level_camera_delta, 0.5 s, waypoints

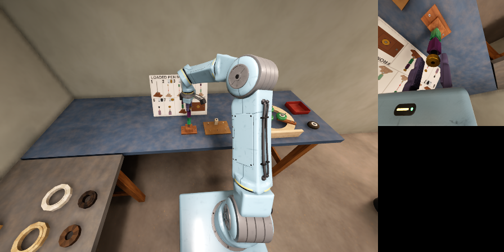R -5 473 565, 1 100 -1, -34 -1 -94, 34. Camera 1507, 0 74 67, 100 0 0

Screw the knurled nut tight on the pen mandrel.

R514500503499381502500
